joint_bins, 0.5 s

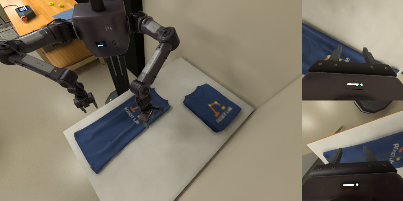R joints 104 48 -120 117 -64 -4 141, 425 -185 111, 8 4 -100, -28 96 2, 67. L joints 103 24 -121 78 -66 5 21, 603 183 135, 17 11 -98, 83 -56 8, 66. Torso joints 760. Base. Camera 958 120 942, -53 11 -84, 19 98 0

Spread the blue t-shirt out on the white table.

114 115 129 142 138 105 129 161 123 101 123 117 134 122 100 160 128 128 128 128
